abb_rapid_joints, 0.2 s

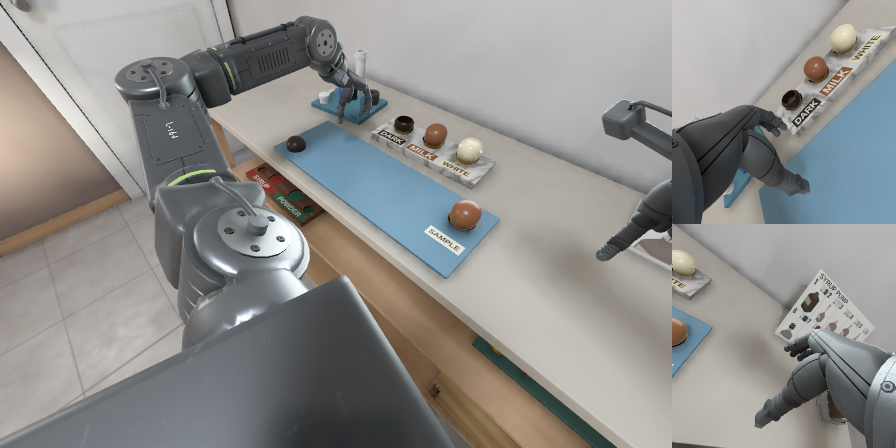R joints 138 5 -113 100 -83 67 -88, 467 74 207, 0 0 -100, 100 0 0, 81, tips 13 -10 103, 18 89 104, 3 90 105, -11 90 102, -24 88 86. L joints 64 100 -62 86 97 -55 -5, 430 616 105, 1 1 -100, -99 -15 -1, 70, tips 12 2 104, 20 -81 105, 5 -80 105, -8 -34 56, -18 -33 50. Torso joints 579. Base. Camera 88 71 445, 30 56 -77, 88 -47 0
T_ROB_R: MoveAbsJ [137.6,5.2,-112.5,100.4,-82.7,67.1,-88.4], vmax, fine, tool0;
T_ROB_R: g_MoveTo 80.6;
T_ROB_R: Set_thumb [12.5,-10.4,103.3];
T_ROB_R: Set_index [17.8,89.0,104.3];
T_ROB_R: Set_middle [3.3,89.6,105.3];
T_ROB_R: Set_ring [-10.6,89.9,102.2];
T_ROB_R: Set_little [-23.7,87.8,85.8];
T_ROB_L: MoveAbsJ [64.2,99.9,-61.5,85.6,97.0,-55.4,-5.2], vmax, fine, tool0;
T_ROB_L: g_MoveTo 70.4;
T_ROB_L: Set_thumb [12.3,2.4,104.4];
T_ROB_L: Set_index [20.4,-80.7,105.3];
T_ROB_L: Set_middle [5.1,-80.4,105.3];
T_ROB_L: Set_ring [-8.2,-33.8,55.6];
T_ROB_L: Set_little [-17.8,-32.9,50.1];
Set_torso [579.3];
Set_base [0.0,0.0,0.0];

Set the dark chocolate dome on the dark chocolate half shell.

T_ROB_R: MoveAbsJ [137.5,5.2,-112.6,100.4,-82.8,67.0,-88.3], vmax, fine, tool0;
T_ROB_L: MoveAbsJ [65.8,108.7,-67.8,86.0,106.1,-52.9,-13.8], vmax, fine, tool0;
T_ROB_L: g_MoveTo 70.5;
T_ROB_L: Set_thumb [12.4,2.7,104.3];
T_ROB_L: Set_index [20.4,-80.9,105.2];
T_ROB_L: Set_middle [5.1,-80.3,105.1];
T_ROB_L: Set_ring [-8.3,-34.3,55.3];
T_ROB_L: Set_little [-17.6,-32.9,50.2];
Set_base [-0.1,0.0,0.0];
